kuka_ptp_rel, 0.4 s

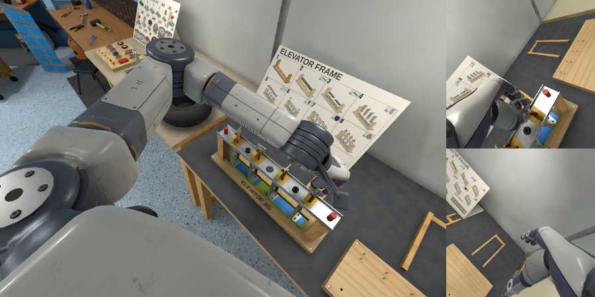R joints 117 89 -68 108 -86 102 -161, 392 -468 558, 0 0 -100, 100 0 0, 96, tips 15 -12 123, 21 106 124, 4 106 125, -13 107 122, -28 104 102. L joints 86 27 -99 120 49 -62 63, 445 -37 234, -1 0 -100, -74 67 1, 12, tips 16 -34 125, 24 -61 125, 7 -61 125, -10 -40 66, -21 -39 59. Torso joints 859. Base. Camera 113 43 703, 51 34 -79, 56 -83 0

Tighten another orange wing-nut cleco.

R: PTP_REL {A1 0.00, A2 -0.36, A3 0.03, A4 -0.12, A5 -0.10, A6 0.12, A7 0.19}
L: PTP_REL {A1 3.48, A2 3.43, A3 -3.30, A4 -4.10, A5 14.24, A6 17.81, A7 -28.99}
L: GRIP(0.0)
L: SET_thumb({thumb_x 1.1, thumb_y -14.9, thumb_z -4.9})
L: SET_index({index_x -1.1, index_y 8.0, index_z -1.9})
L: SET_middle({middle_x -1.0, middle_y 7.9, middle_z -2.9})
L: SET_ring({ring_x 0.1, ring_y 0.0, ring_z -3.1})
L: SET_little({little_x -0.3, little_y 0.0, little_z -2.9})
SET_torso({t1 -0.8})
